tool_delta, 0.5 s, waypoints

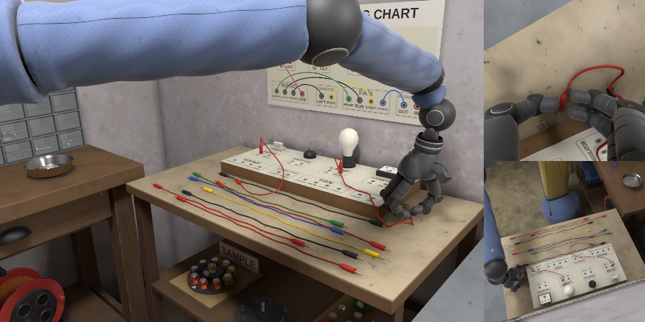R 396 485 962, -14 99 8, -96 -12 -26, 16, tips 0 -19 157, 15 19 159, -15 18 159. Base. Camera 496, -1 32 95, 100 4 0

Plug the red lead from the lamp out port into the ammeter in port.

R501499508500500500498t500502502i500498501m500498501 B500500500
